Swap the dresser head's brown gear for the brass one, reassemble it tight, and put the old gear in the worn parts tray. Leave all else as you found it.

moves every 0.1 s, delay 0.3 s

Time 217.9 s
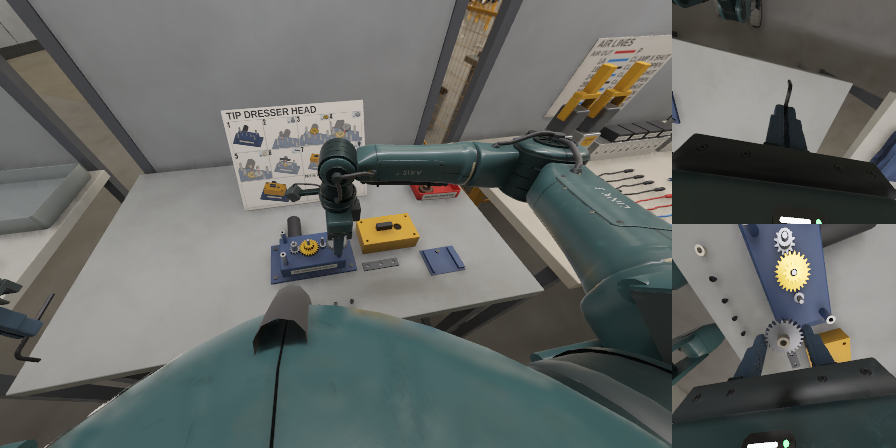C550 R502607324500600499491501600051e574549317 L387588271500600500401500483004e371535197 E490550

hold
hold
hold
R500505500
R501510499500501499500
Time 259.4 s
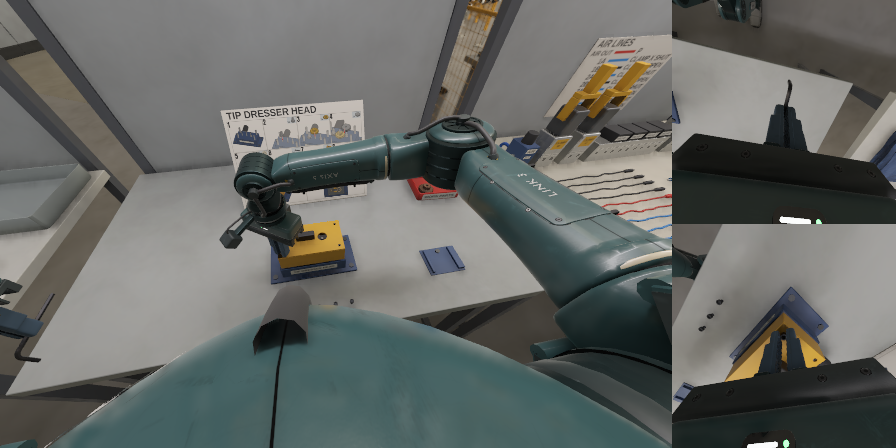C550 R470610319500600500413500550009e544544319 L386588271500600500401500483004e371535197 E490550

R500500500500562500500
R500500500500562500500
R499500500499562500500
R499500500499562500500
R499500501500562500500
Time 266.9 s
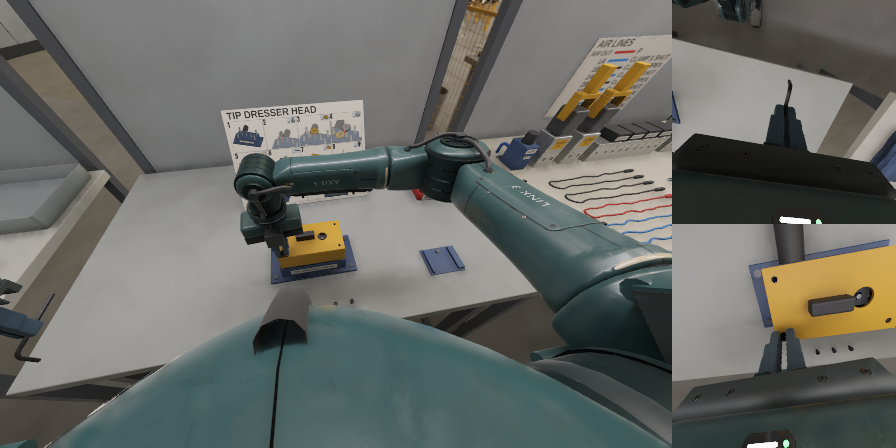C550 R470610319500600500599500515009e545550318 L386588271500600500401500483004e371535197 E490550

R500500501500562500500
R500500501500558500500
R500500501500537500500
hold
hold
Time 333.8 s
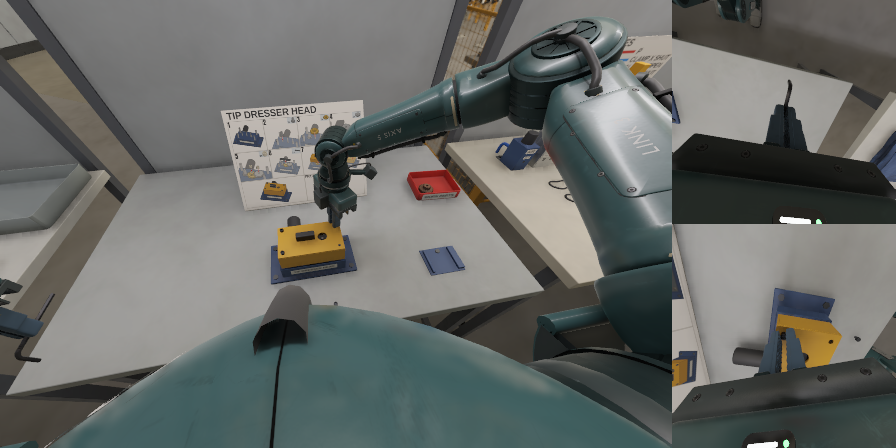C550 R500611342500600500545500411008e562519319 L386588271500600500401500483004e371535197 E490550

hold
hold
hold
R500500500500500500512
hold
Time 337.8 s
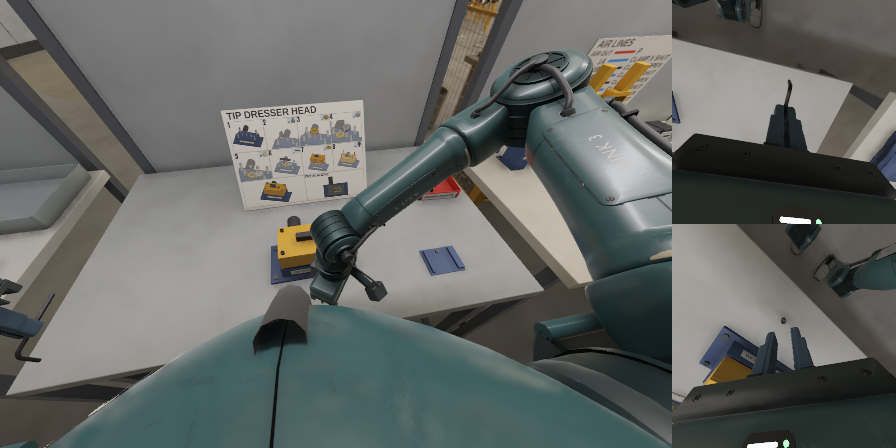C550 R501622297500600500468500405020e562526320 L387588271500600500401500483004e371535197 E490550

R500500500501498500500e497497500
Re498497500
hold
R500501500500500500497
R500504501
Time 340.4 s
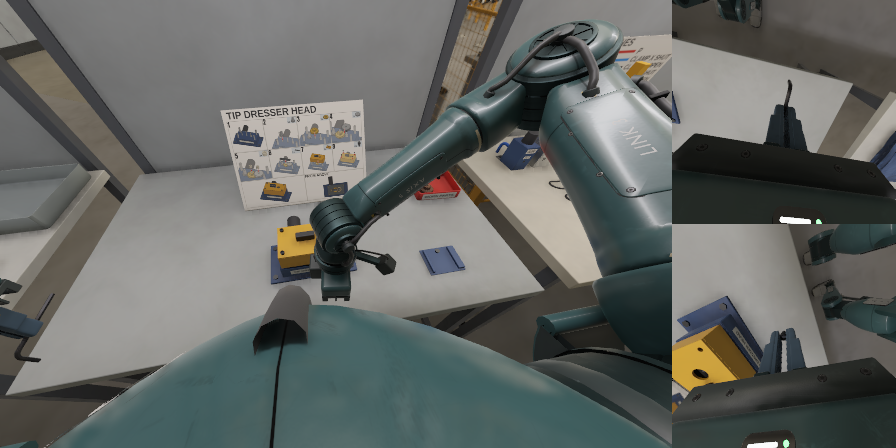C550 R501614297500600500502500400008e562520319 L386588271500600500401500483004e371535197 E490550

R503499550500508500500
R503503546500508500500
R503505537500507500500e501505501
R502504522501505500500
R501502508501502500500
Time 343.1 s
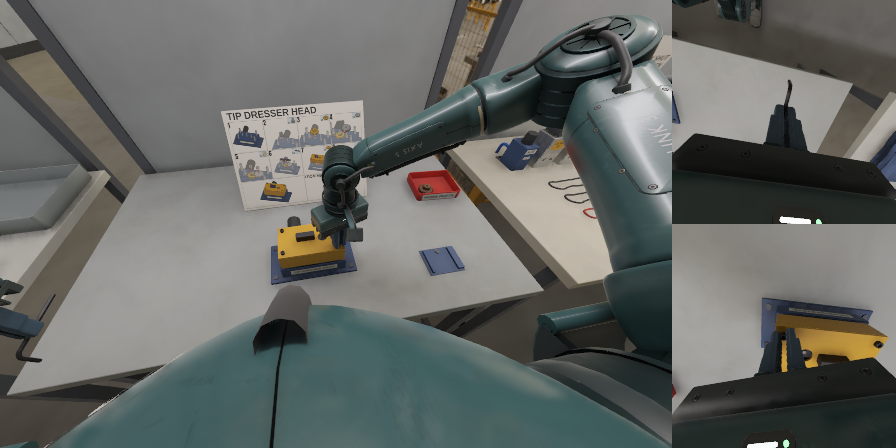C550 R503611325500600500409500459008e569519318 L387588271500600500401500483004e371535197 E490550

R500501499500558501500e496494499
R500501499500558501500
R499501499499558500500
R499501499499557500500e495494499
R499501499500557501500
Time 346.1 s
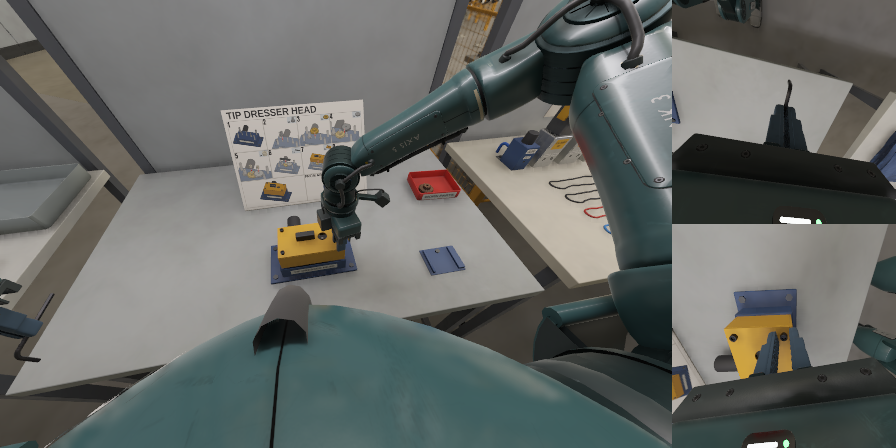C550 R503610325500600500536500407016e564512317 L387588271500600500401500483004e371535197 E490550

R500500500500439500500
R500500500500439500500e502504501
R500500501500438500500
R500500500501438500500
R500500500501439500500
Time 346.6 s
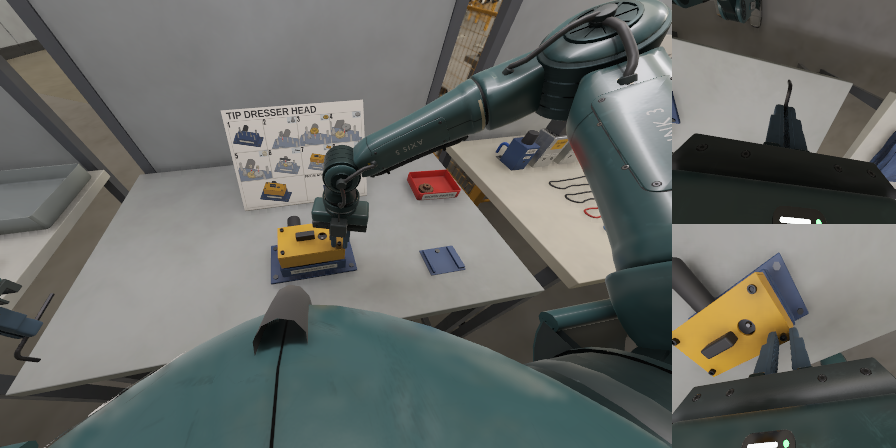C550 R503610325500600500599500488016e568516318 L387588271500600500401500483004e371535197 E490550

R500500500500439500500
R500500500500439500500e502502500
R500500501500439500500
R500499501501439500500
R500500500500439500500
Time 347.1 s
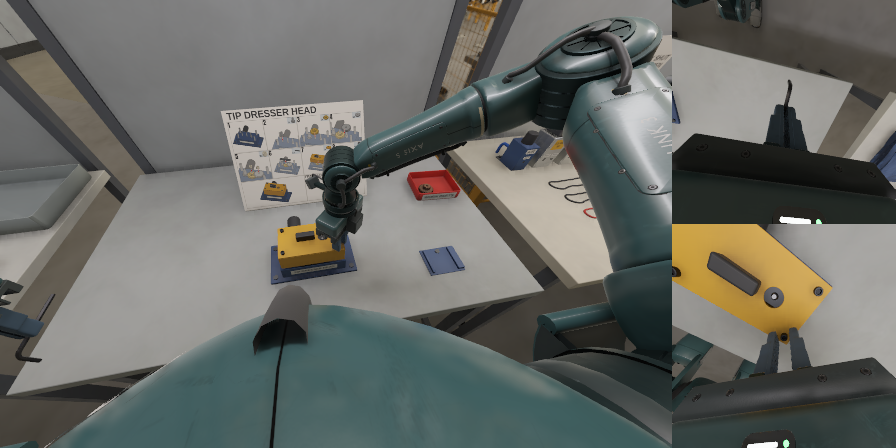C550 R503611325500600500544500590016e569520318 L387588271500600500401500483004e371535197 E490550

R500500500500439500500e501502500
R500500500500439500500
R500500500500439500500
R500500500500439500500
R500500500501438500500e501501500
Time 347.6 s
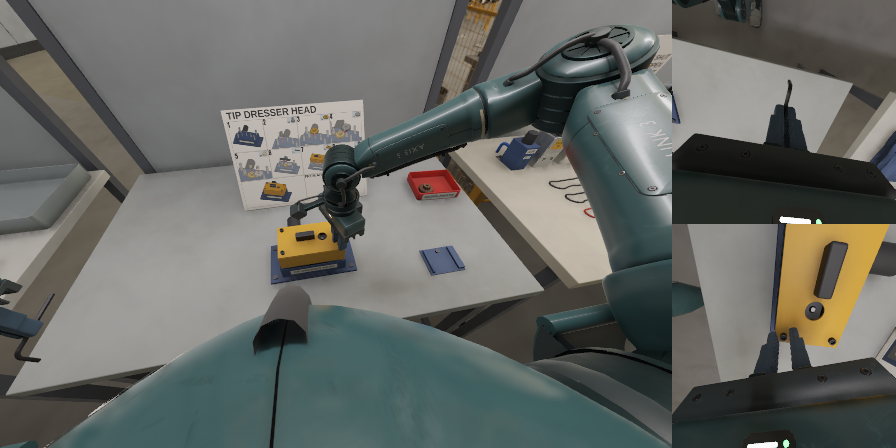C550 R503610325500600500440500580016e570521318 L386588271500600500401500483004e371535197 E490550

R499500500501439500500
R499500500500438500500
R500500500500439500500
R500500500500439500500e501500500
R500500500500439499500
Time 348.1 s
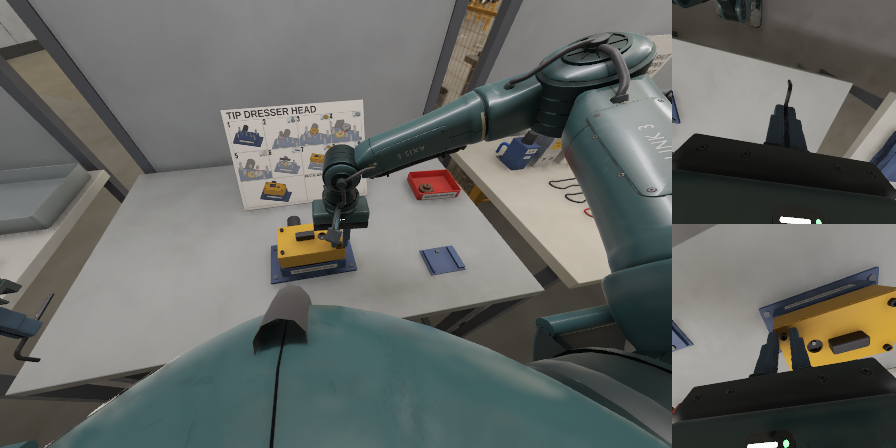C550 R503610325500600500400500492016e571522318 L386588271500600500401500483004e371535197 E490550

R500500500501443499484
R500500500500464500500
R500500500500486500500
hold
R500500500500504500500
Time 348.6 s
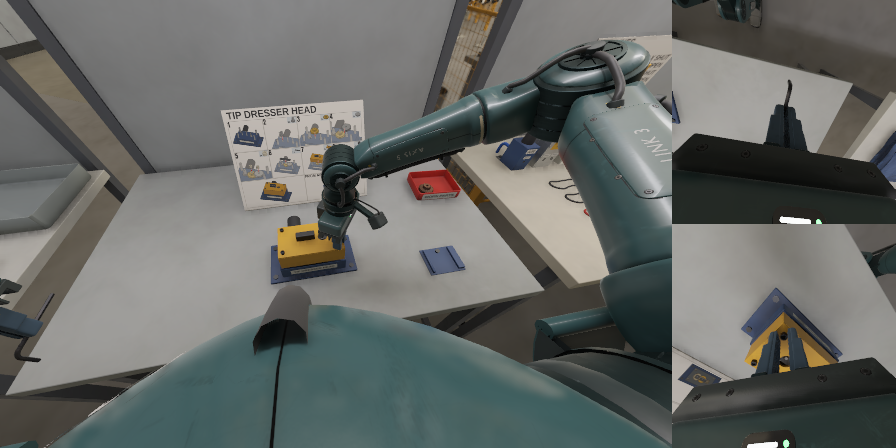C550 R503610325500600500468500405010e571524319 L387588271500600500401500483004e371535197 E490550

R500500500500525500500
R500500500500548500500e498497500
R500500500500559500500
R500500500500561500500
R500500500500562501500e499495499
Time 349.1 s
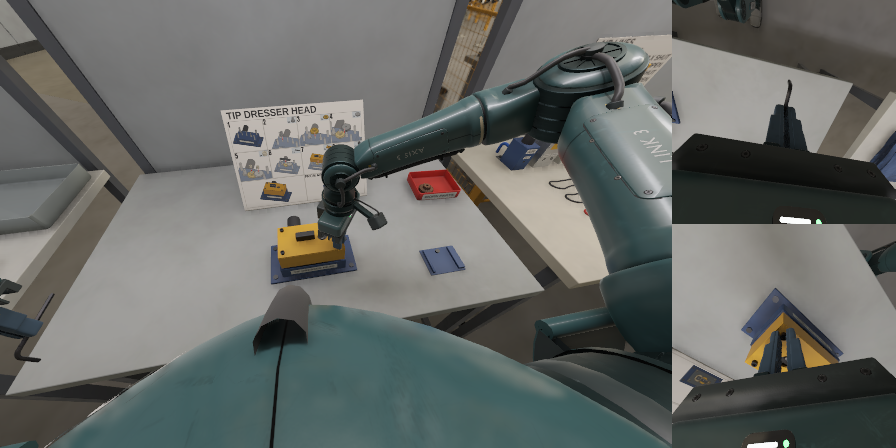C550 R503610325500600500451500413009e571524319 L387588271500600500401500483004e371535197 E490550

R500500500500562501500
R500500500500562500500
R500500500499562500500
R500500500500562500500
R500500500500561500500e498495500
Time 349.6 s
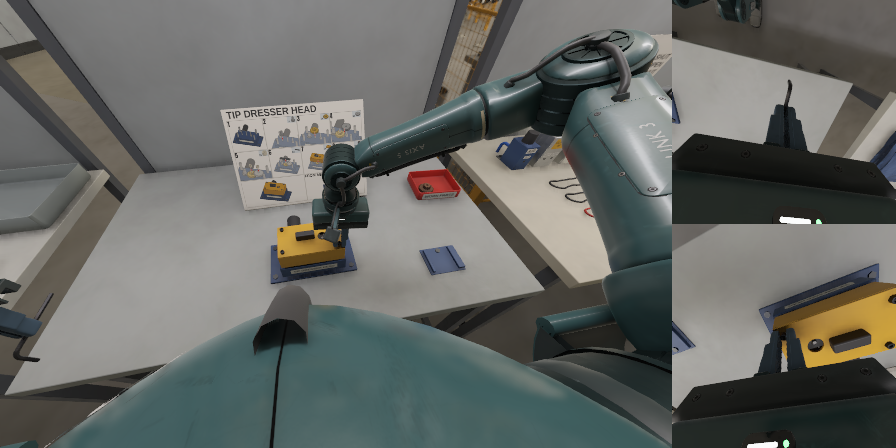C550 R503610325500600500400500495009e571522318 L387587271500600500401500483004e371535197 E490550

R500500500500561501500
R500500500500562501500
R500500500500562500500e499495499
R499500500500562500500
R499500500500562500500
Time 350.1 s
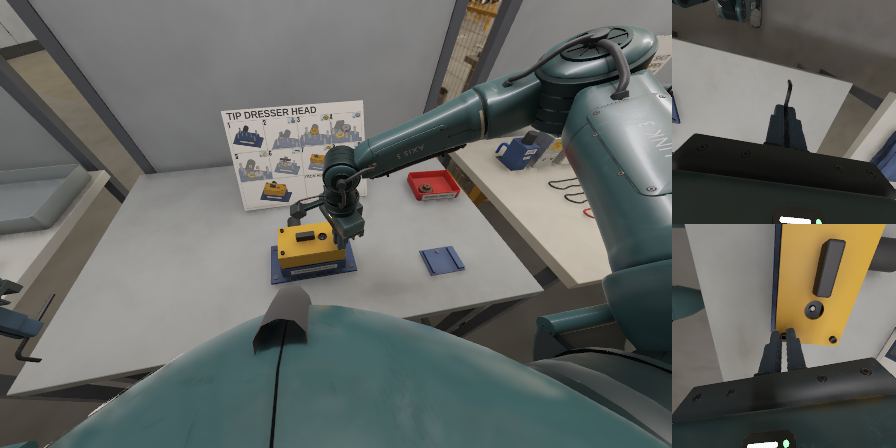C550 R504611325500600500462500592009e570521318 L387588271500600500401500483004e371535197 E490550

R499500500500562500500e497495500
R499500500500562500500
R499500500500562501500
R499500500500562501500e497494499
R499500500499561501500
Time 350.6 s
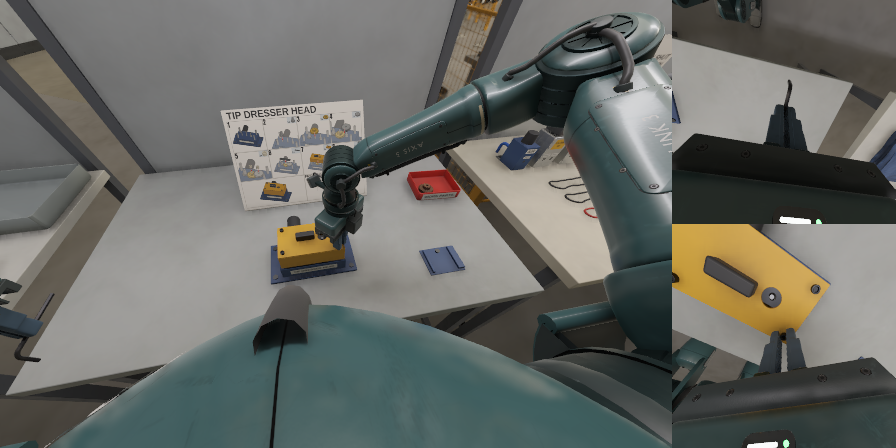C550 R503611325501600500567500574009e569519318 L386588271500600500401500483004e370535197 E490550

R500500500499561500500
R500500500500562500500e495493499
R500500501500562500500
R500501500500562500500
R500501500500562500500e494492498
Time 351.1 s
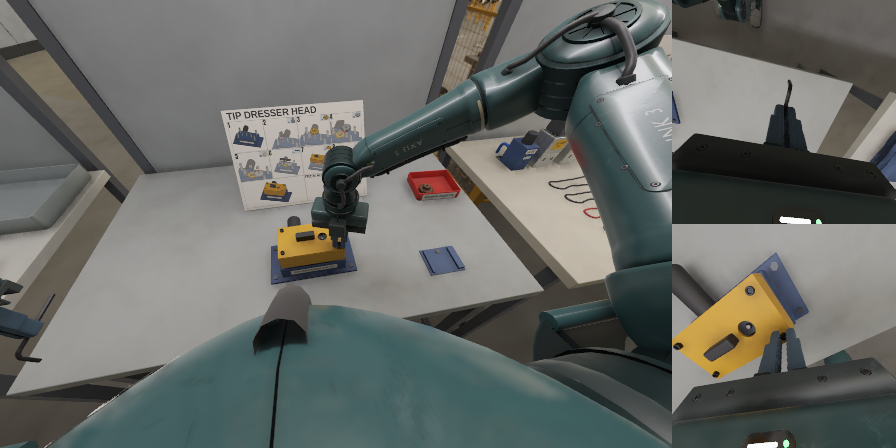C550 R503611325500600500596500472009e567516318 L387588271500600500401500483004e371535197 E490550

R500501500499558500500
R500501500499537500500
R500501500500514500500
hold
hold
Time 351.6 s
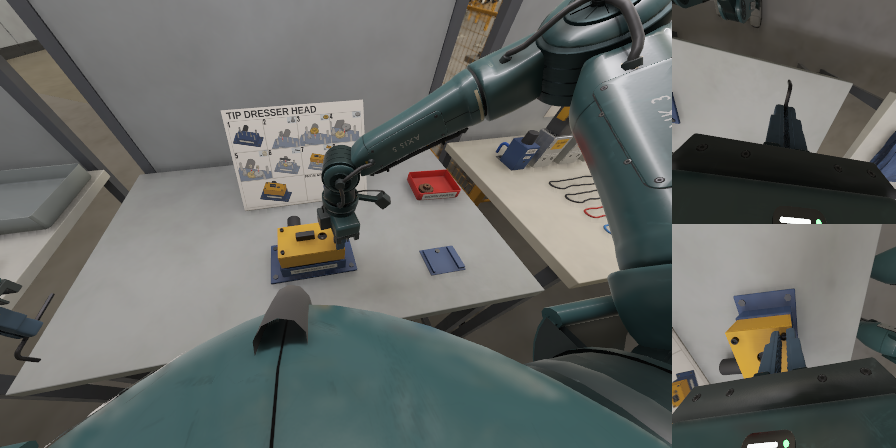C550 R503610325500600500529500404009e564512317 L387588271500600500401500483004e371535197 E490550

R500500500500498500510
R500500500500492500507
R500500500500472500500
R500500500500452500500
R500500500500441500500
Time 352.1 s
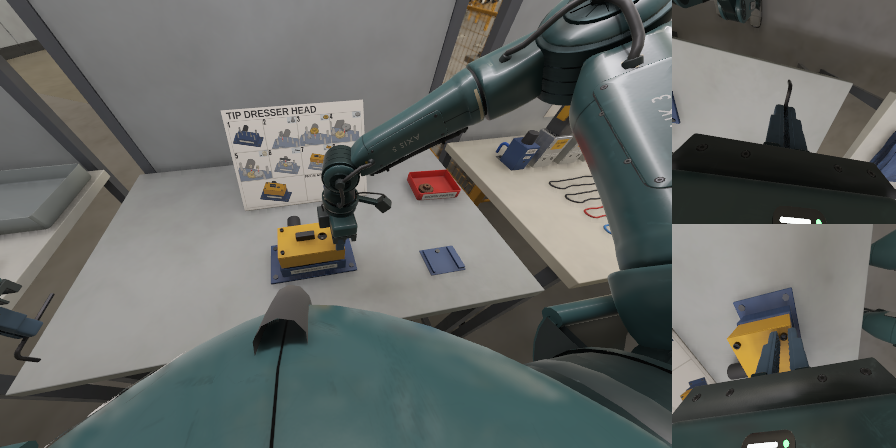C550 R503610325500600500519500402016e564512317 L387588271500600500401500483004e371535197 E490550

R501500500500439500500e504505501
R500500500500438500500
R500500500501439500500
R500500500501439500500
R501500500500438500500
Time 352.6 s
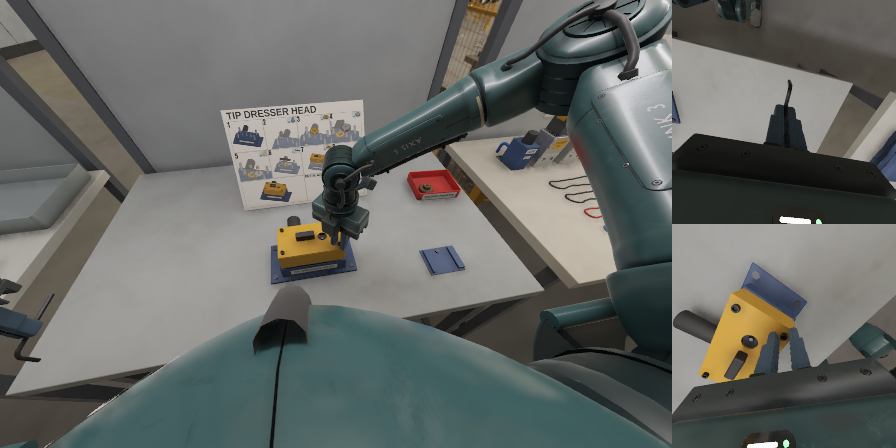C550 R503610325500600499589500455016e566515318 L386588271500600500401500483004e371535197 E490550

R501500500500438500500e504502500
R500500501500438500500
R499500500500439500500
R500500500500439500500
R501500501500438500500e504502500
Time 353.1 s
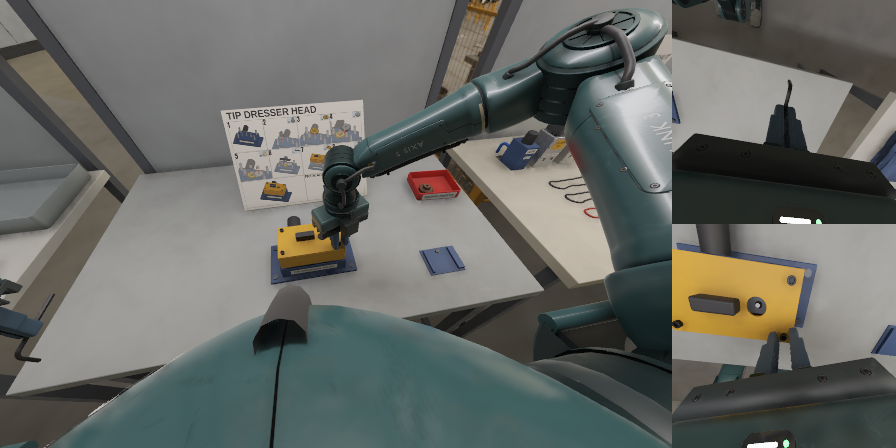C550 R504610325500600500579500561016e568518318 L387588271500600500401500483004e371535197 E490550

R500500501500438500500
R499499501501439500500
R500500500500439500500
R500500500500439500500e503502500
R500500500500439500500
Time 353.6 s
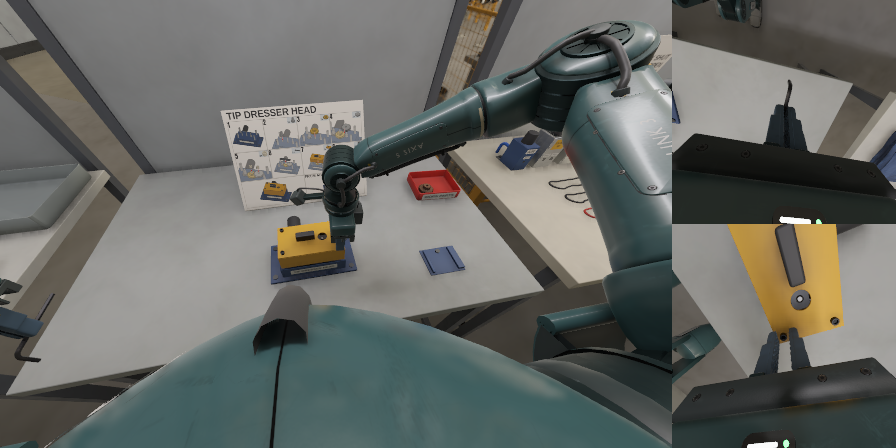C550 R503610325500600500480500598016e569520318 L387588271500600500401500483004e371535197 E490550

R499500500500438500500
R500500500500438500500e502502500
R500500500500438500500
R500500500500438500500
R500500500500439500500
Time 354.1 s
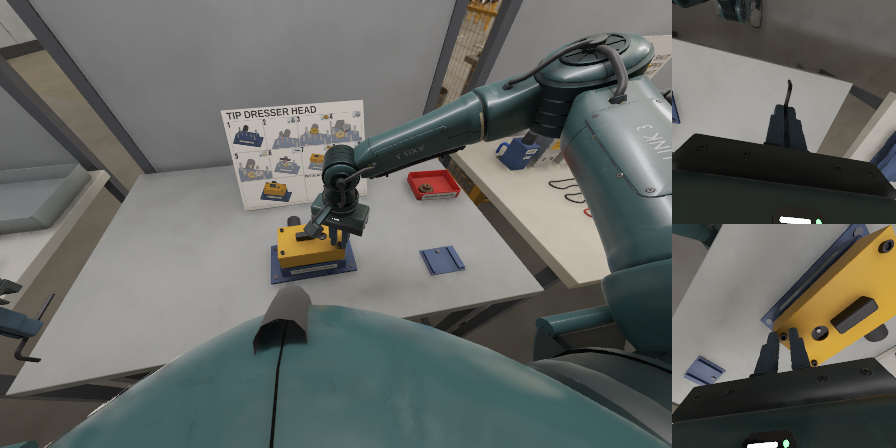C550 R503610325500600500407500536016e571522319 L387588271500600500401500483004e371535197 E490550

R500500500501439500500e500500500
R500500500501438500500
R500499500500442500484
R500500499500463500500
R500500500500486500500
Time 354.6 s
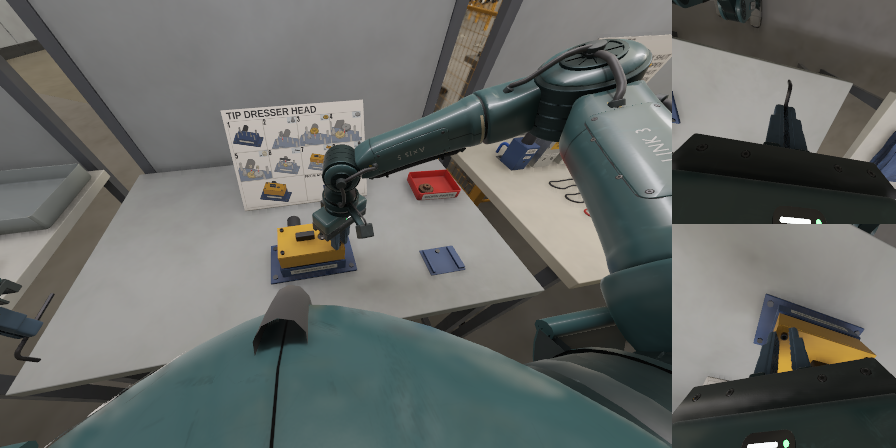C550 R503610325500600500434500424016e571524319 L386588271500600500401500483004e371535197 E490550

hold
R500500500500505500500
R500500500500525500500
R500500500500548500500e497496500
R500500501500559500500
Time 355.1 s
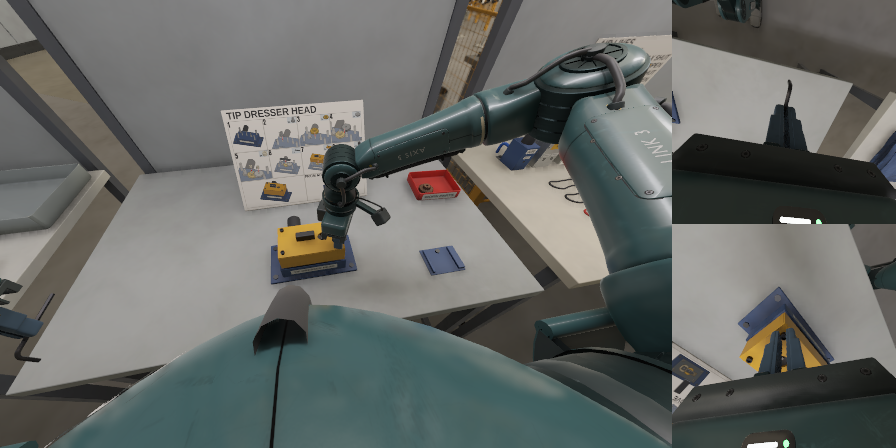C550 R503610325500600500473500404008e572524319 L387588271500600500401500483004e371535197 E490550

R500500500500561500500
R500501500500562500500e498497500
R500501500499562500500
R500501500499562500500
R500501500500562500500e498498500
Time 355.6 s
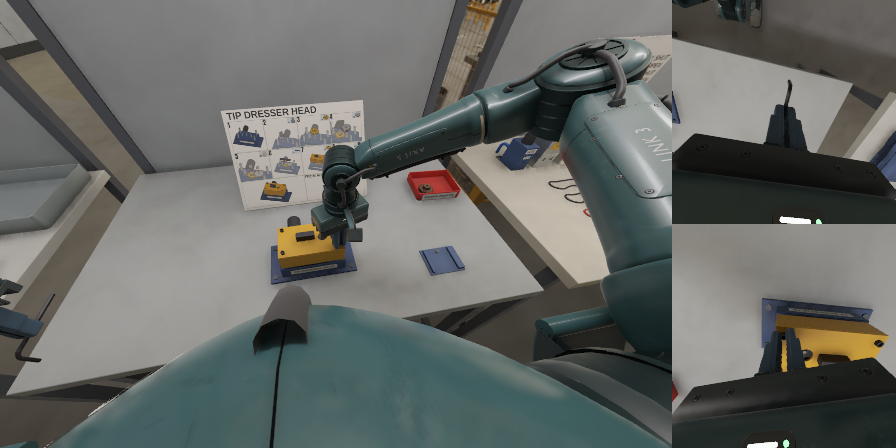C550 R503610325500600500408500461008e571524319 L387588271500600500401500483004e371535197 E490550

R500501500500562500500
R500501500500562500500e499494499
R500501500500562501500
R500501500500562501500
R500501500500562500500
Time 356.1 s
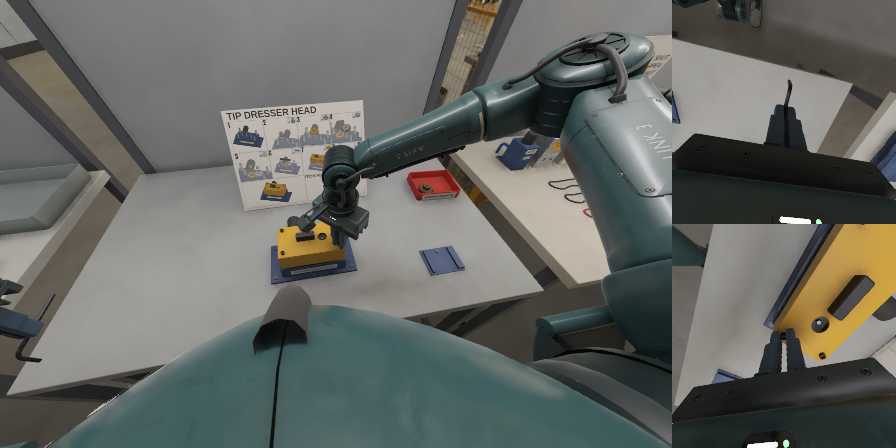C550 R503610325500600500425500567008e570522319 L387588271500600500401500483004e371535197 E490550

R500501500500562500500e497495500
R499501500500562500500
R499501500500561500500
R499501500500562501500e498494499
R499501500500562501500
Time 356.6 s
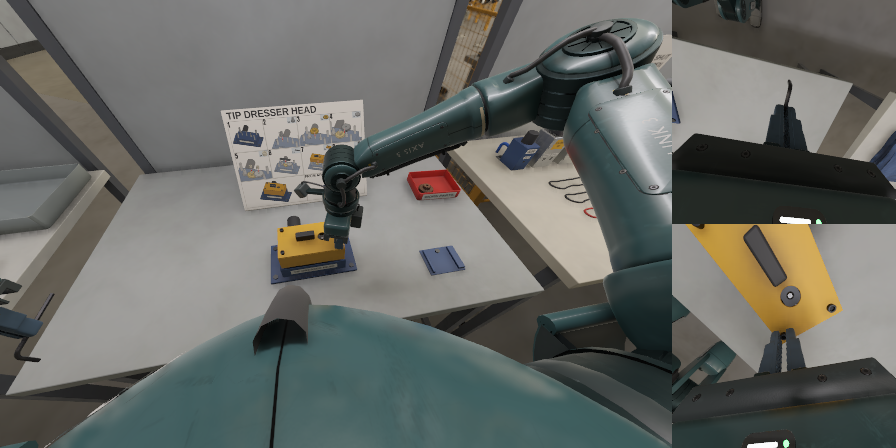C550 R504610325500600500528500596008e569520318 L386588271500600500401500483004e371535197 E490550

R499501500499562500500
R500501500499561500500
R500501500500561500500e496494499
R500501500500562500500
R500501500500562500500
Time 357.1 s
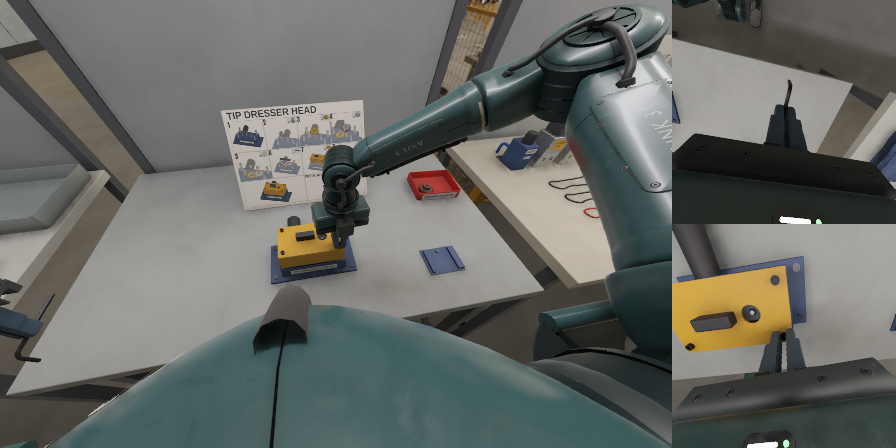C550 R503610325500600500596500527008e568517318 L387588271500600500401500483004e371535197 E490550

R500501500500562500500
R500501500499562500500e494492499
R500501500499558500500
R500501500500537500500
R500501500500514500500
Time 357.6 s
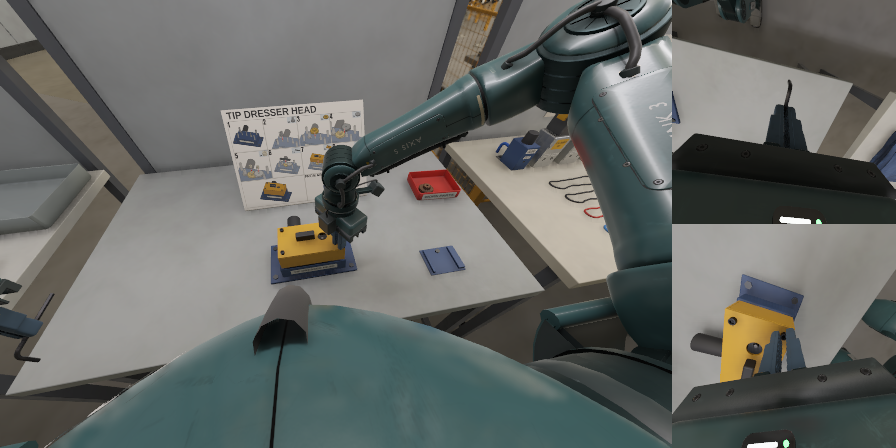C550 R503610325500600500557500418008e566514317 L387588271500600500401500483004e371535197 E490550

hold
hold
R500501500500497500510
R500501500500492500508
R500501500500472500500
R500499500500452500500
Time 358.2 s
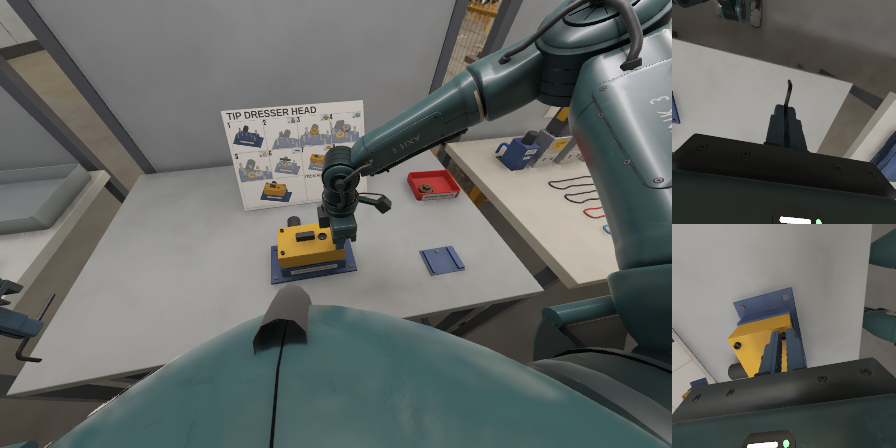C550 R503611325500600500517500401008e564512317 L387588271500600500401500483004e371535197 E490550

R500499500500441500500
R500500500500439500500
R500500500500439500500e503506501
R500500500501439500500
R500500500501439500500
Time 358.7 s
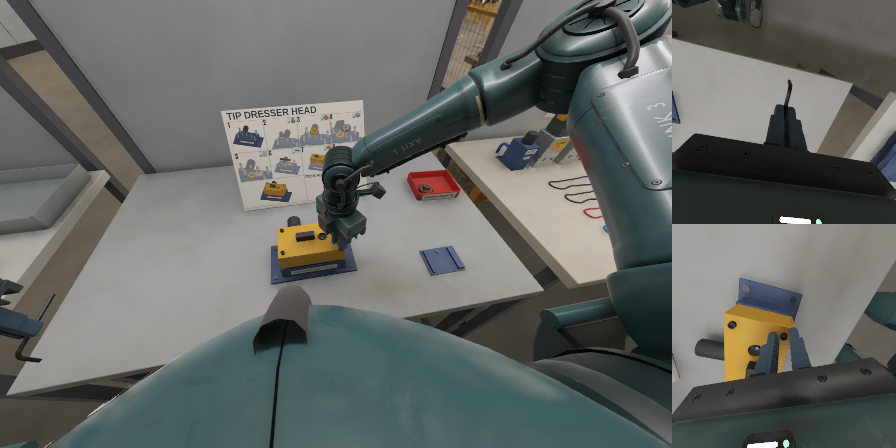C550 R503611325500600500561500420016e566515318 L387588271500600500401500483004e371535197 E490550

R501500500500439500500e504503500
R501500501500439500500
R500499501500439500500
R500500500500439500500
R500500500500439500500e501504501
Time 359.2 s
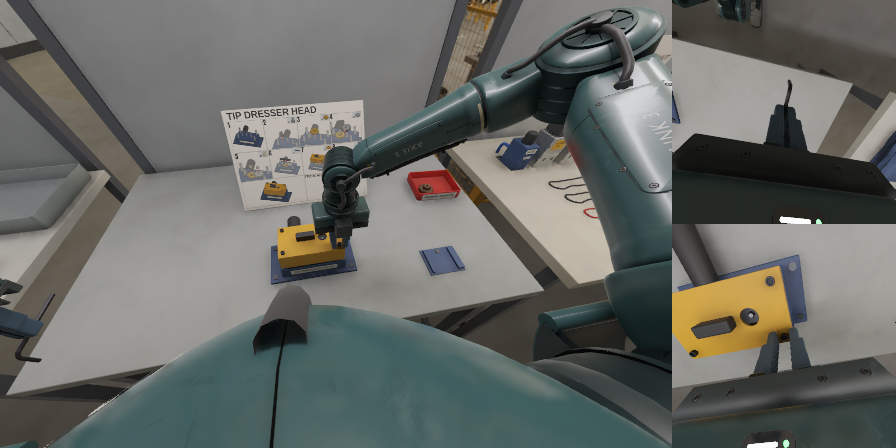C550 R503611325500600500598500519016e568518318 L387588271500600500401500483004e371535197 E490550

R500500500501439500500
R500500501501439500500
R500501500500439500500
R500500500500439500500e501502500
R500499500500439500500
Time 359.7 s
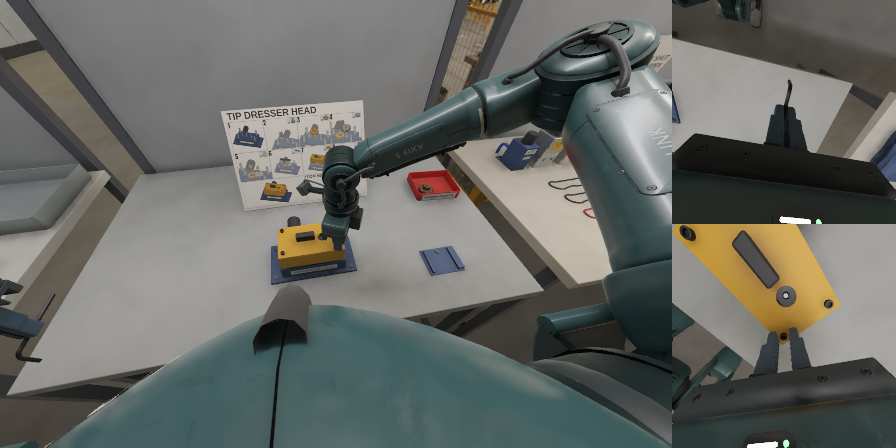C550 R503611325500600500527500596016e569520318 L386588271500600500401500483004e371535197 E490550

R499499500500439500500
R500500500500439500500
R500500501500439500500e500501500
R500500500500440500500
R499500500501439500500
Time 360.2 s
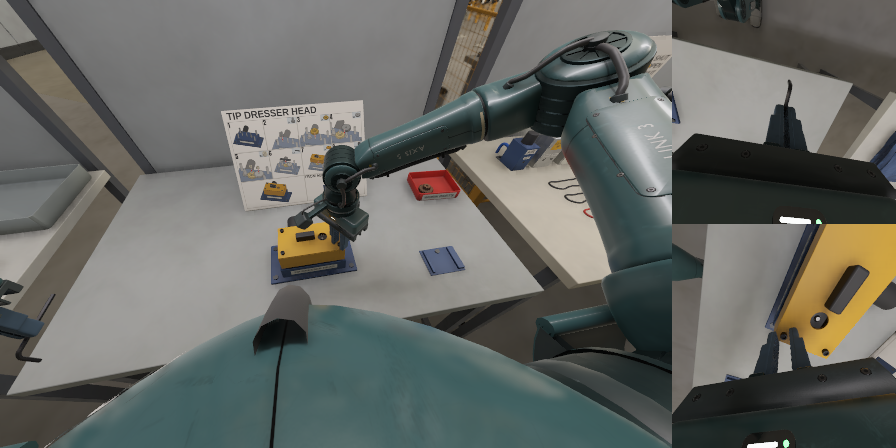C550 R503610325500600500419500558016e571522319 L387588271500600500401500483004e371535197 E490550

R500500500501439500500
R500500500500439500500e500501500
R500500500500439499500
R500500500501443500484
R500500499500464500500
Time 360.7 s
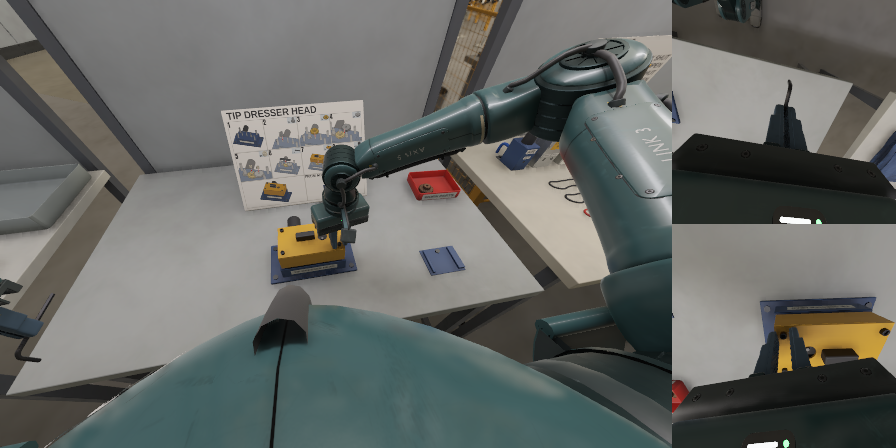C550 R503610325500600500407500463016e571524319 L387588271500600500401500483004e371535197 E490550

R500500500500486500500
hold
R500500500500504500500
R500500500500525500500
R500500500500548500500e498496500
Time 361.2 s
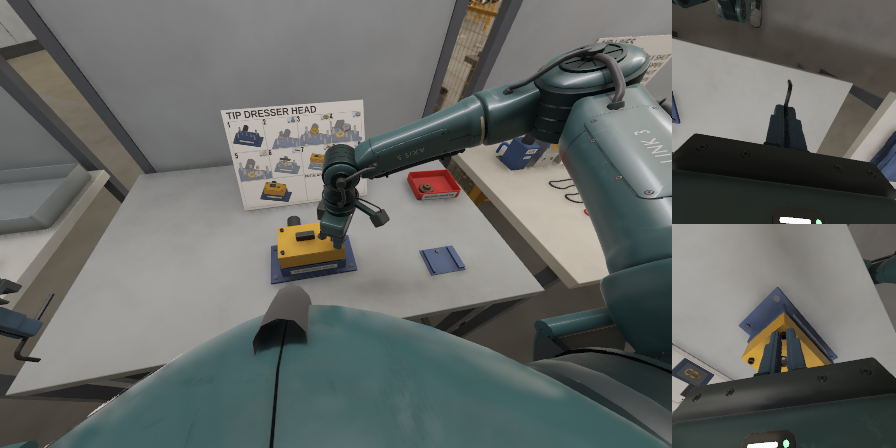C550 R503610325500600500468500405009e572524319 L387588271500600500401500483004e371535197 E490550

R501500500500559500500
R500500500500561500500
R500500500499561500500e498498500
R500500500499561500500
R500500500500561500500
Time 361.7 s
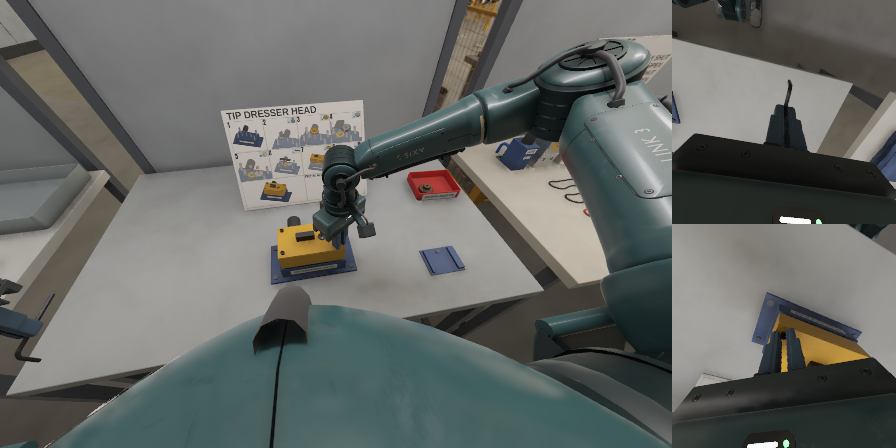C550 R503610325500600500423500437009e571524319 L387588271500600500401500483004e371535197 E490550

R500500500500561500500e498497500
R500500500500561500500
R500500500500561501500
R500500500500561501500e498495499
R499500500500561500500
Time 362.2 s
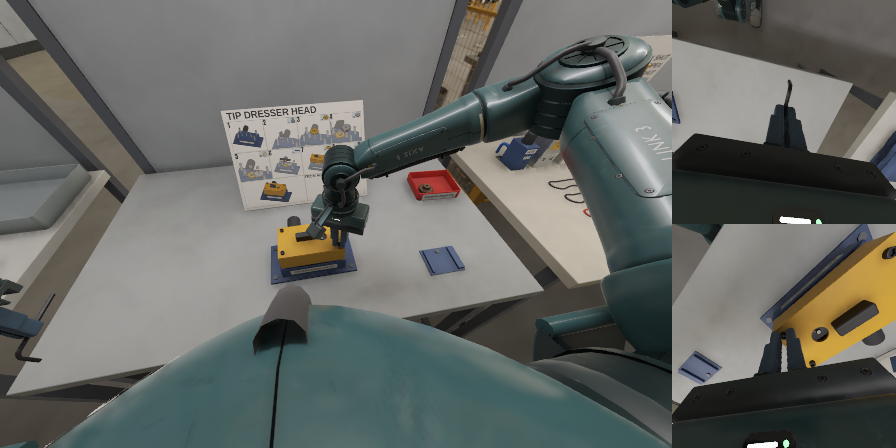C550 R503610325500600500405500531009e570523319 L387588271500600500401500483004e371535197 E490550

R499500500500561500500
R499500500500562500500
R499500500500561501500e498494499
R499500500500561501500
R499501500500561500500
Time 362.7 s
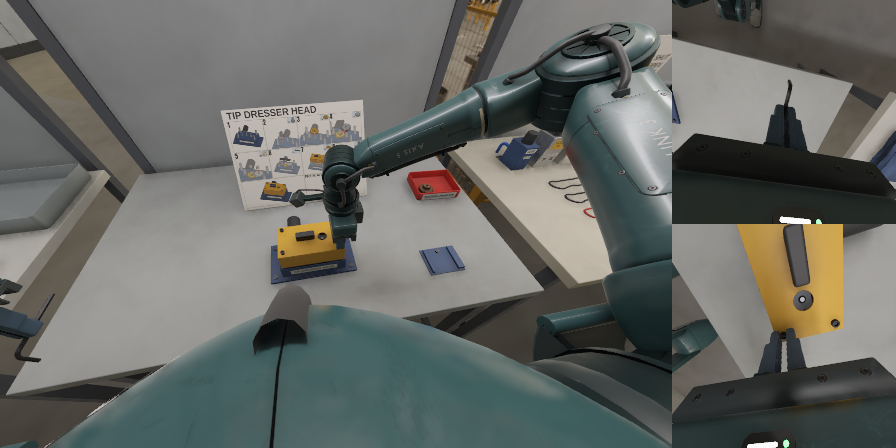C550 R504610325501600500496500600009e570520318 L386588271500600500401500483004e371535197 E490550

R499501501500562500500
R499501501500562500500
R499501501500561500500e496495500
R499501501500561500500
R500501501500561500500e495492499
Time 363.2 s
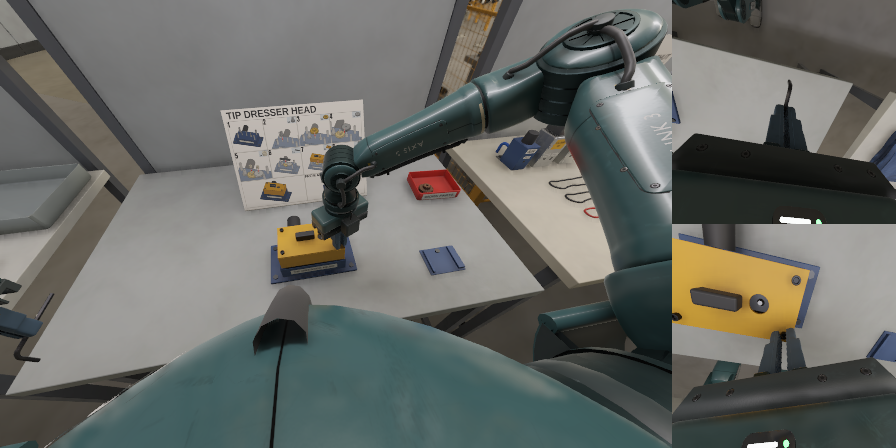C550 R503610325500600500588500547009e568518318 L386588271500600500401500483004e370535197 E490550

R500501501500561500500
R500501501500561500500
R500501501500561500500
R500501501500558500500
R500501500500537500500e496495499
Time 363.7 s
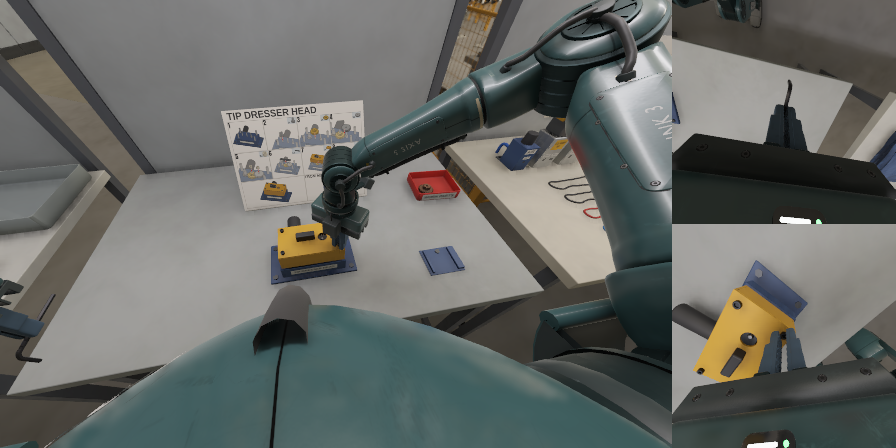C550 R503611325500600500587500451009e566515318 L386588271500600500401500483004e371535197 E490550

hold
R500501500500502500500
hold
hold
hold
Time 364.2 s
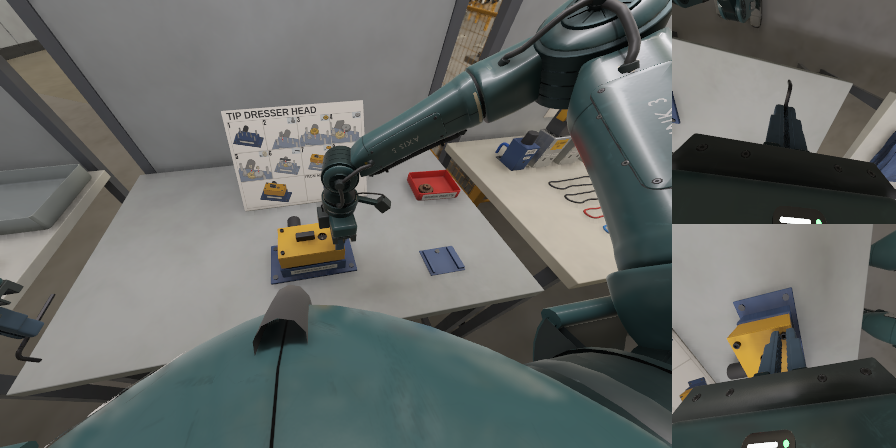C550 R503611325500600500518500402009e564513317 L387588271500600500401500483004e371535197 E490550

R500501500500500500511 L503500502500497500500
L516501511500479500500
R500500500 L530502521499460500500
R501490501 L538503526499451500500
R501478500 L539503526500451500500
R504473499500494500500 L539502526500450500500
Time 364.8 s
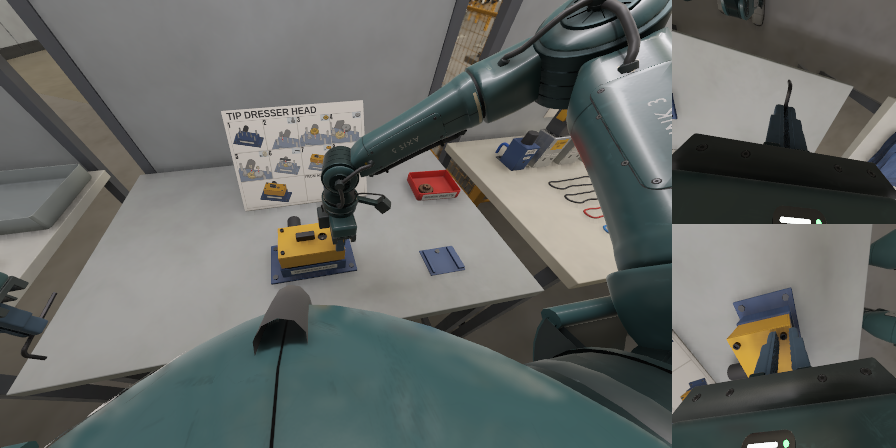C550 R503611325500600500517500401016e564513317 L388588272500600500402500478004e370535200 E490550

R510479498500479500500 L540502526500449500500
R517486499500466500500e512498496 L541503528500448500500e502500553
R522492499500458500500e525499494 L541503529501447500500e506499554
R525494498500453500500e529502493 L542503529501446500500e510499554
R526495498500450500500e530505492 L543503528501446500500e515501554
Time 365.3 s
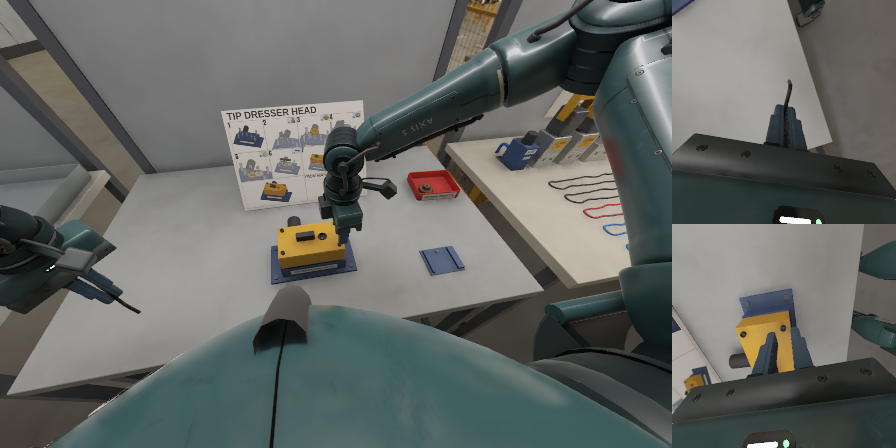C550 R504602325500600500524500403020e569509315 L407589285500600500454500411004e366536225 E490550

R526495498500449500500e528505491 L544502530501445500500e520501554
R527496498500447500500e530504489 L544503531501442500500e524502553
R528495498500446500500e530504487 L545503531501441500500e529503552
R528495498500446500500e530504486 L546503531501441500500e533503549
R529495497501445499500e529505485 L547503532501441500500e537503546
